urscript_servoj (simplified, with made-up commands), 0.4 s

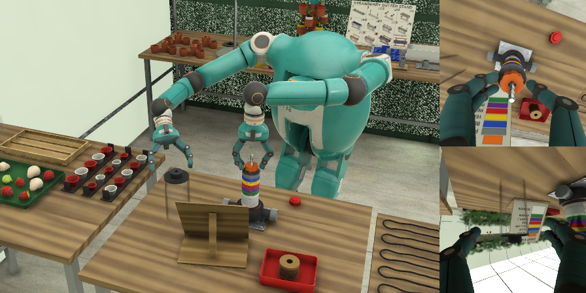R joints 58 48 -34 71 98 -45 -133, 678 -172 148, 53 68 -50, -79 61 -1, 109, tips 0 -64 146, 12 63 147, -12 63 147. L joints 103 35 -76 58 -84 92 166, 589 88 205, 0 0 -100, -51 86 0, 46, tips 0 32 145, 12 -31 147, -12 -31 147. Torso joints 472. Base. Camera 1661 782 975, -69 -53 -49, -61 79 1
right: servoj([1.0172, 0.8419, -0.5978, 1.2426, 1.7113, -0.7905, -2.3239])
right: rq_move(34)
right: set_thumb([0.000, -0.064, 0.146])
right: set_index([0.012, 0.063, 0.147])
right: set_middle([-0.012, 0.063, 0.147])
left: servoj([1.8026, 0.6044, -1.3268, 1.0134, -1.4589, 1.6052, 2.8962])
left: rq_move(162)
left: set_thumb([0.000, 0.032, 0.145])
left: set_index([0.012, -0.031, 0.147])
left: set_middle([-0.012, -0.031, 0.147])
set_torso([0.472])
set_base([0.000, 0.000, 0.0000])

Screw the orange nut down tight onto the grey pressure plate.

right: set_middle([-0.012, 0.063, 0.146])
left: servoj([1.8006, 0.6044, -1.3259, 1.0144, -1.4605, 1.6042, 2.8658])
left: rq_move(186)
left: set_thumb([0.000, 0.025, 0.145])
left: set_index([0.012, -0.025, 0.147])
left: set_middle([-0.012, -0.025, 0.147])
